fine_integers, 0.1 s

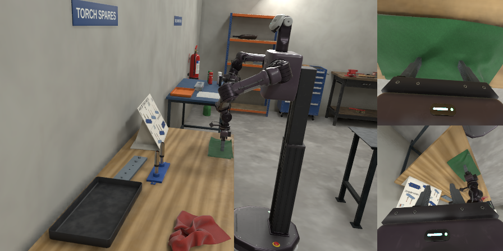R 356 -323 318, 31 43 -85, -82 58 0, 46. L 336 15 15, 0 0 -100, 1 -100 0, 90. Base. Camera 364 1921 775, 10 -94 -32, -99 -13 7
35559,-32312,31761,-12059,23289,3454,4614,33569,1475,1473,-31400,-173,-49,8995,0,0,0

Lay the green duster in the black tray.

35555,-32321,31754,-12059,23292,3458,4614,33513,1406,1251,-31412,-160,-48,8995,-3,1,-1
